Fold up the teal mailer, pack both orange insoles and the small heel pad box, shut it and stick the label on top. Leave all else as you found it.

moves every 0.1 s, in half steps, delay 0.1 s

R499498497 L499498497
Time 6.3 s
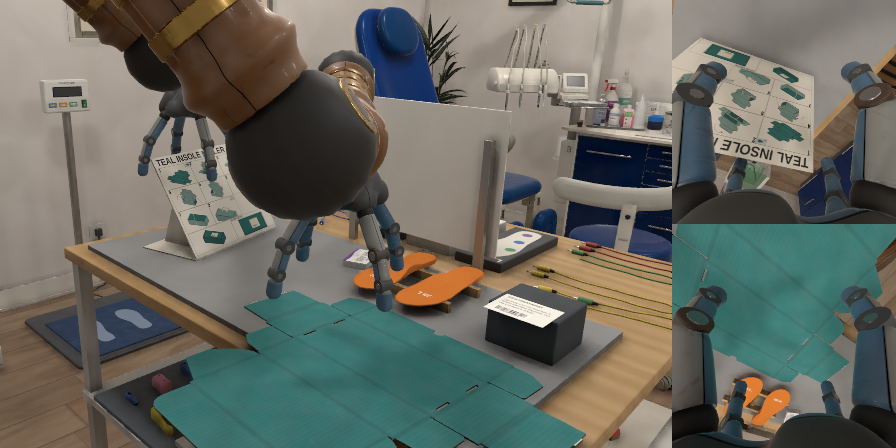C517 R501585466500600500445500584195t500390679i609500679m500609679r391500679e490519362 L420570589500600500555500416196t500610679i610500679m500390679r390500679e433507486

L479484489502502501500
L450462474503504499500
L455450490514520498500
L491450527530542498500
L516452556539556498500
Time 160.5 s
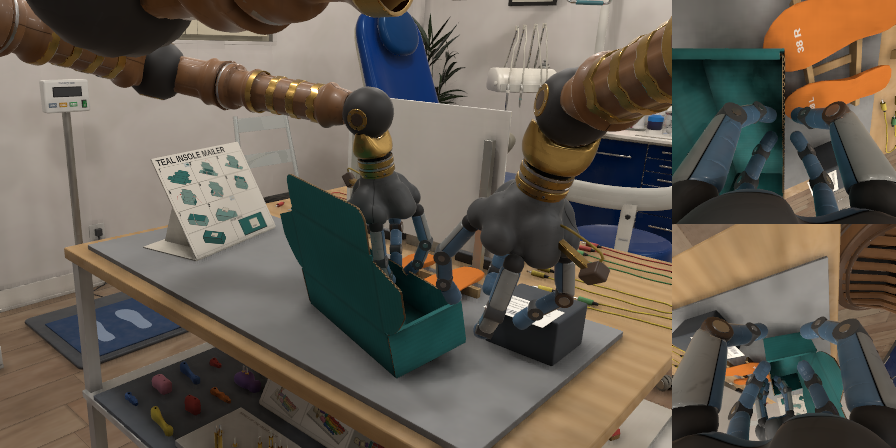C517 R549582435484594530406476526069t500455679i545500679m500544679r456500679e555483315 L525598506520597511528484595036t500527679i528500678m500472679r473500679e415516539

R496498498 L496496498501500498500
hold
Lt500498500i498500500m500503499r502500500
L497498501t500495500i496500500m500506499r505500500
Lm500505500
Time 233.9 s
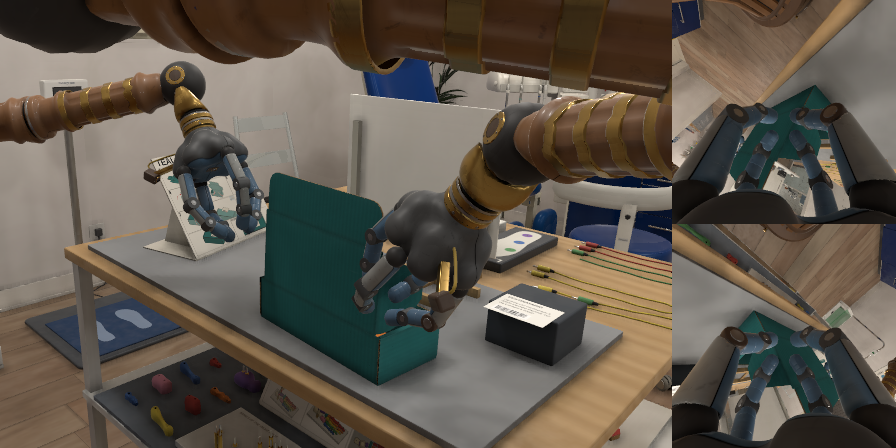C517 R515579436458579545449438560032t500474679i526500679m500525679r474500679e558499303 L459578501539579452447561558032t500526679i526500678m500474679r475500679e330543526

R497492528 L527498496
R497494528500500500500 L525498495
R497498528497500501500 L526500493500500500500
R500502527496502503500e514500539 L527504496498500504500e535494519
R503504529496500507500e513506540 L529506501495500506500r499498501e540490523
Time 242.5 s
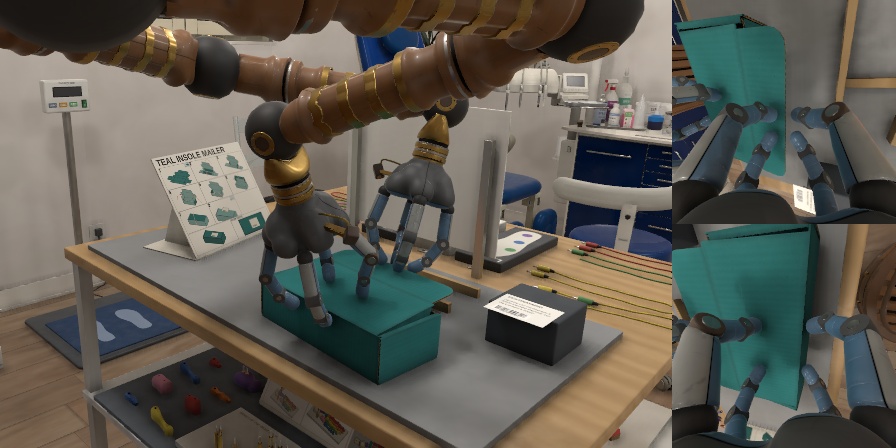C517 R497598477521596517402520509092t500444679i555500679m500556679r444500679e555490402 L528597506473594477504525597036t500528679i528500679m500472679r473500678e443516526

L499532497499500502500e513512484
R499504497 L496530495499500502500m499500500e512512486
L490532493499500502500m499500500e508516489
R501504498500500500500 L486532488497500505500i499500500
R499504497502500496500 L484526487495500506500m498500500
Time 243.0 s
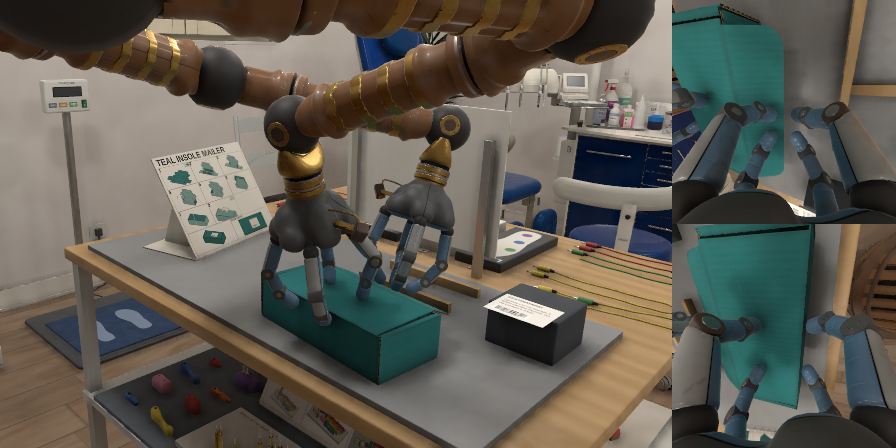C517 R497598477519597517402517509091t500445679i555500679m500556679r444500679e555490401 L527605505470592474503528596035t500528679i528500679m501473679r473500678e445519523

R497502496504500493500r500501501 L496502495495500504500
R496500495508500489500 L506478505
R493494492515500481500 L508462506499500502500m500498501
R489490490520500474500 L502452501498500504500i502500501m500497501
R488490489524500472500e479502536 L499448497
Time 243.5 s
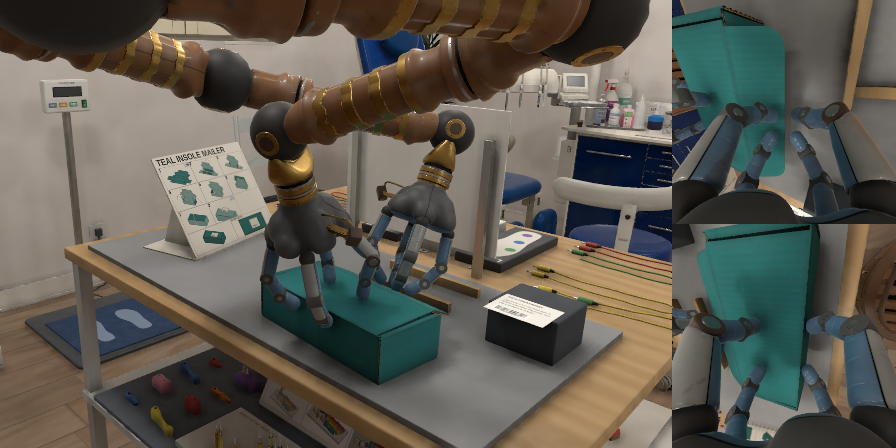C517 R496597476532591527405530512091t500444679i555500679m500556679r444500679e553491405 L528599506466590471502531595035t500528679i527500679m499473679r473500678e448517521

R487492491525500470500r500500499 L497448496501500498500i502500501
R489492492525500470500 L494448495505500494500i501500500
R489494492524500472500 L492452494506500492500m501500500e481476524
R492496494516500483500 L496468495m501501500
R496498495 L496488498
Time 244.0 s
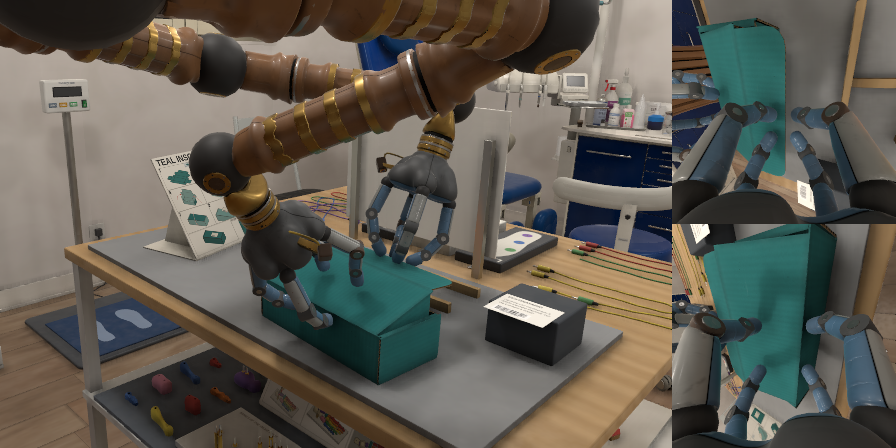C517 R494595475551574544414547519091t500444679i555500679m500556679r444500679e546495415 L527587505470592474503528596037t500528679i528500679m500471679r473500678e444511527

L499498497500500500500m500501500
hold
hold
hold
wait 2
R496498498
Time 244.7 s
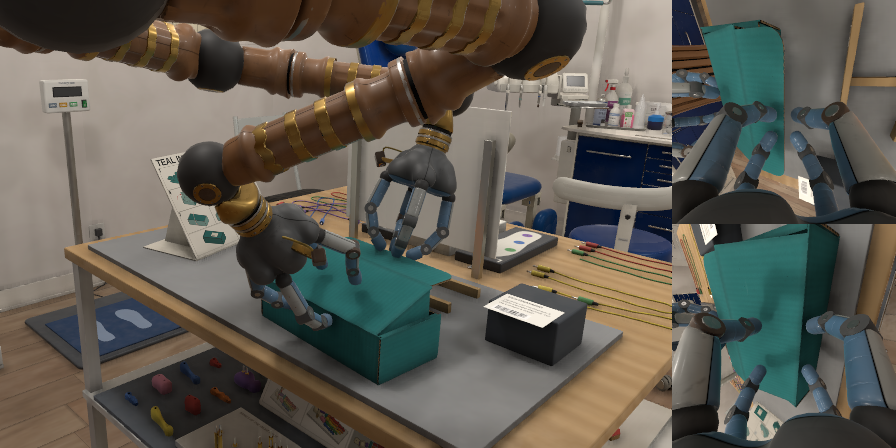C517 R494595475551574544414548519091t500444679i555500679m500556679r444500679e546495416 L527587505470592474503528596036t500528679i528500679m500472679r473500678e443511527

hold
hold
hold
R503498499 L490498493505498496500
R504498502500498500500 L484498487505498494500m499501500
R500498500501498498500 L481500485496498503500m499500500
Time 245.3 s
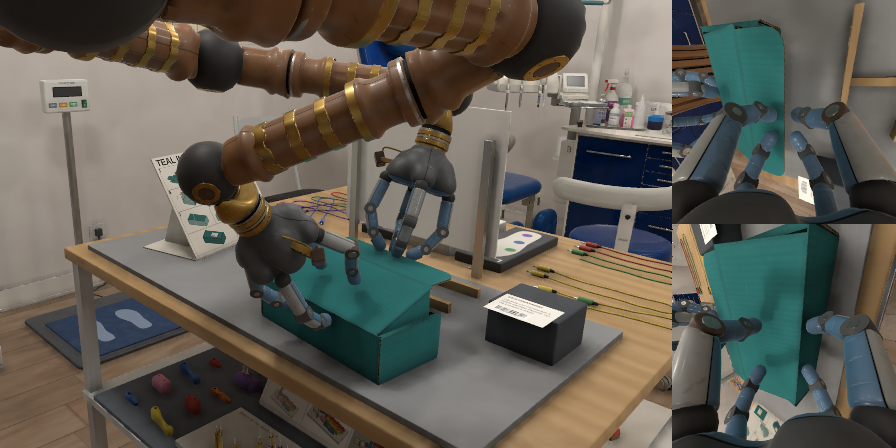C517 R495595475551574544414548519091t500444679i556500679m500556679r444500679e546495416 L525587504473593476503525597035t500528679i528500679m500473679r473500678e440511529

R497498496505500494500 L482500486488500514500
R494498495511500488500 L487498486484500517500
R496498495516500483500 L488494485484500517500r500499500
R496498495516500482500e473518531 L485490485487500516500m500499500e529496479
R496498495516500482500i498498500 L483488484488500514500t500498499r500498501e529486484
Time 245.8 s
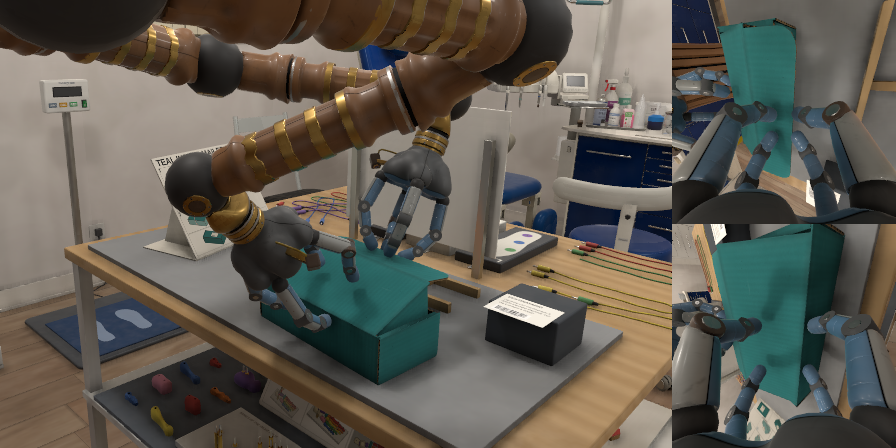C517 R493594474558564551419554523093t500444679i557502679m501557679r444500679e541499421 L522585501461586466498537593037t500530680i528500679m499473678r472501679e445512525

R496498495516500482500m498498500 L482486484489500512500e523490487
R497498496516500482500i497497500 L482488484489502512500m501499500e519496485
R498498499516500482500m497497500 L484490483490502511500t500497498e519496485
R498500499516502483500i496496500e467520528 L482492482492500511500t500497499m501499501r501497500e515496488
R499500497516502483500i495495500m496496500e455496542 L482492482492500511500e513496489
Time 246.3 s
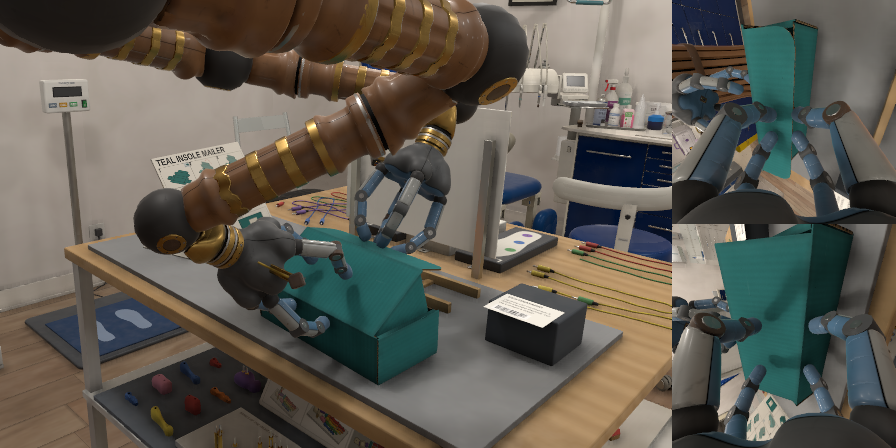C517 R491594473566549558428562530093t500444679i558502679m502557679r444500679e533505429 L518581499453578459495544590037t500528679i528500679m500472678r471501680e448509524

R501498498513500484500e445474553 L482492482493500510500i500500501e509496491
R504496502508500489500i495495500m496496500e461476536 L481494481r502497499e500496500
Rm496496499 L479496480t500497499e496490507
Ri494494499m496496499 L484504483e495492504
L490512488e505498498
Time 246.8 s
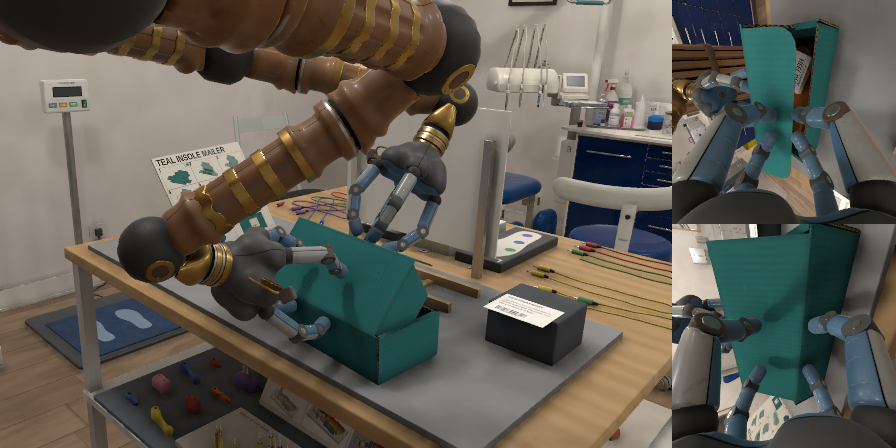C517 R491594472568542560431565533093t500444679i558502679m501557679r444500679e525502436 L515579495450574456493547588037t500529679i528499679m500472679r471500680e448506525

Ri494494499m496496499 L495520493i499501501e505502494
L497522496501500498500r503498498
R504496502 L497524496503500495500i501500501m501498501
Ri495496499 L497522494503500495500t500501501r502499499
Rm499497500 L495514493502500496500t500502501r499502501
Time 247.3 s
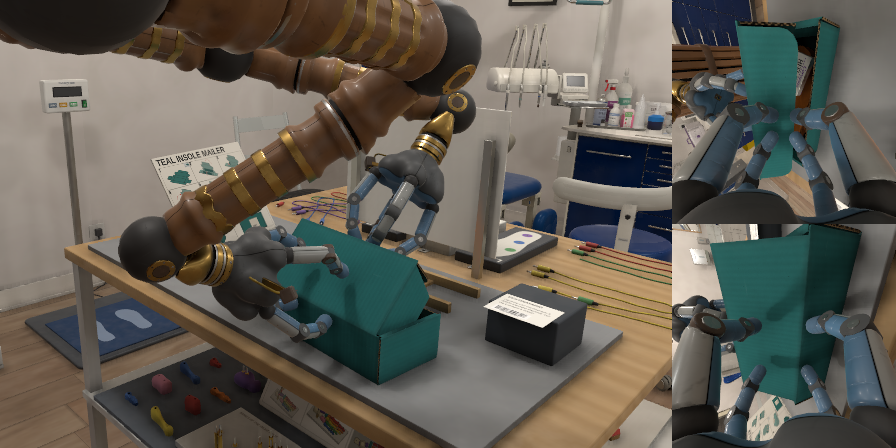C517 R491593472569541560432565534091t500444679i556499679m498555678r444500679e525502437 L515584495451576457494546588033t500526678i525502678m499474678r474498678e447507525

Li503498501m502496502
Lt500501500i504498501m503496502
Rm500498500
R504496502500500500500i496498499 L496506495i504497502
R506498505493500510500i496498500 L496512498504500497500i504497502m503495503
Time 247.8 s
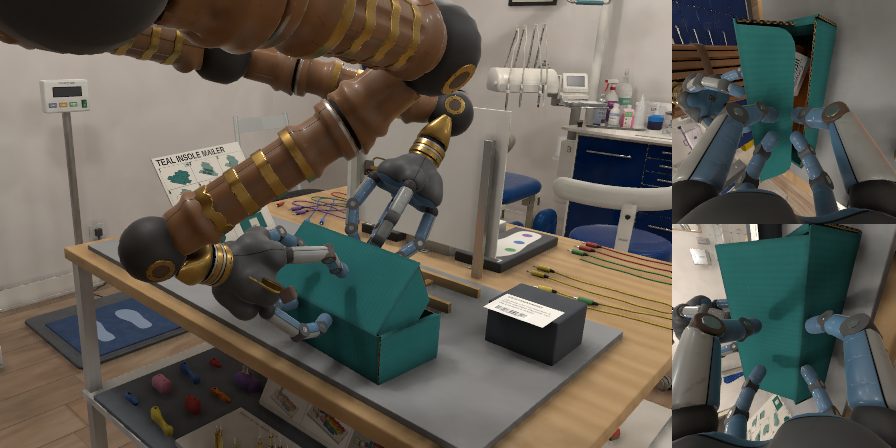C517 R491593472568542560431565533091t500444679i555498678m499555679r444500679e525502436 L515585495451576457494546589035t500528679i526501678m500474678r473500679e447507525

R509498509484500518500 L496520498i504497502
R510498512478500525500i497500500m501499501 L496526498504500497500i504498502
R510500512477500526500e553444455 L497528501505500496500i505498502m502495502
R510500512477500526500i498502500m501501501e551444454 L501526503
R512500511477498526500i499502500e547452448 L504526505
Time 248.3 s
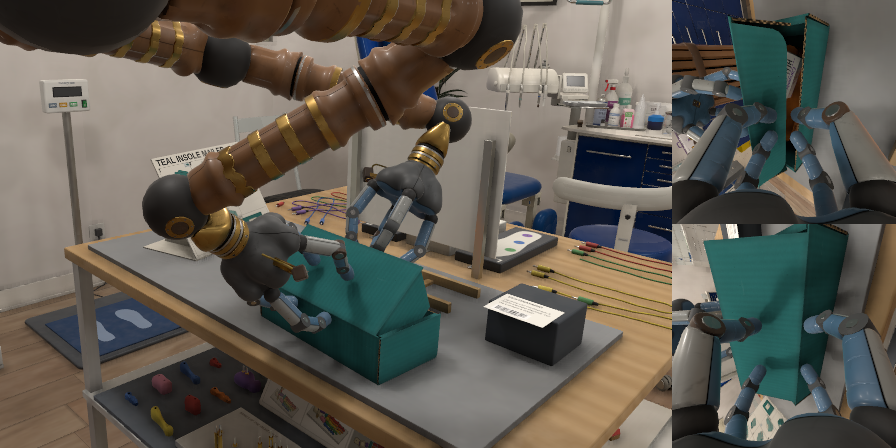C517 R493595474557567548419553522090t500444679i554498678m500554679r444500679e537490427 L516591497453578459495544590036t500528679i528499679m501472679r473500679e447509525

R511502510480498526500m500501500e548460446 L506528505i504500501
R511504508480500526500i500501500m500501500r499500501e542464450 L508526506504500497500
R512506506478500525500 L508524506505502496500
R510506507477500526500i502501501 L511514508505502496500i505500502
R508508506478500525500r498499502 L518500514502500496500
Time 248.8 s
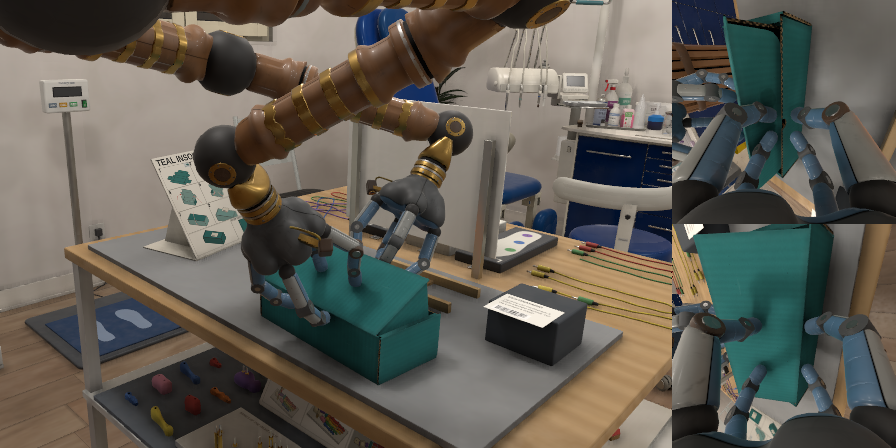C517 R495596476539586534408537513091t500444679i554500679m500555679r445500678e547481415 L519597500455580461496542591036t500528679i529500679m500472679r473500679e450512521

R508508506479500523500i502500500 L524484524502500496500i503500501
R507508504482500522500 L511466535509500491500i498500499m499501499e501470507
R507508504483500520500 L490456540516500483500i496500499m498503499e462454546
R504506505484500517500 L472456540518500478500e432452566
R500504504489500512500 L461464531517498475500m499502499e412458569
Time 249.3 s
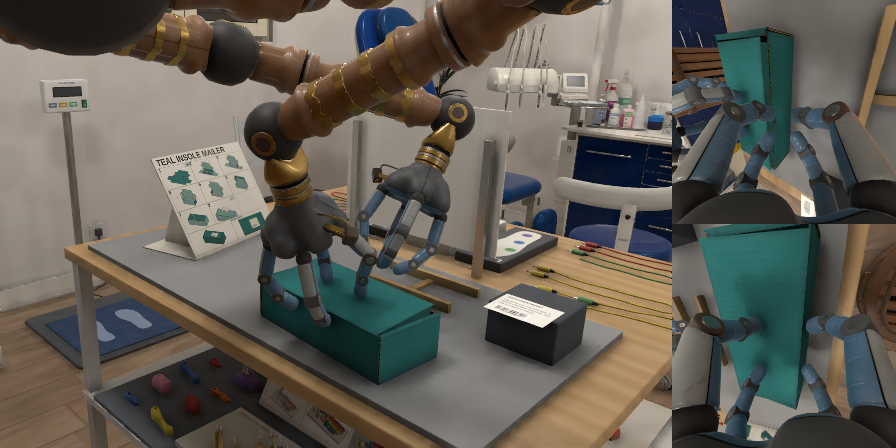C517 R496598477522596519402521508091t500444679i556500679m500555679r445500679e551479408 L520589509464588469500534594037t500528679i529500679m500471680r473500679e443503529

R502504501492502507500 L456474524518498471500
R500502500495500506500 L457478518518498471500
R501504498495500504500r497500501 L457482514518498471500
R501504498496500503500 L457484514518498471500e406474541
R501504498496500503500 L457484514518498471500e410474534
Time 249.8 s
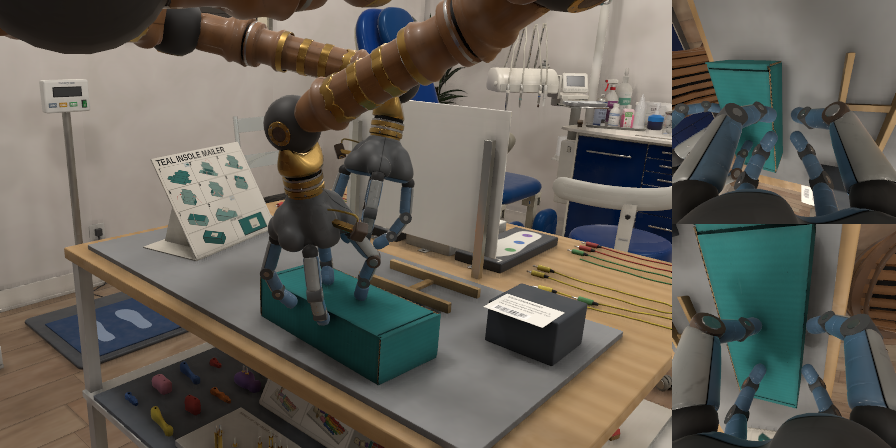C517 R496599477517597515402516508091t500444679i556500679m500555679r445500679e552479407 L509585515491598485506515599036t500528679i528500679m500472679r473500679e415494545

R501502498495500504500r497500500e499500502 L454484514515498472500e403484530
R501504498497500501500 L438488519500498473500e377506528
R498504499499500497500r497501500 L419494525484500474500e353530522
R496504498502500496500r499501500 L407500530475500475500e339554510
R497504496502500496500 L408500533474500477500e346560496
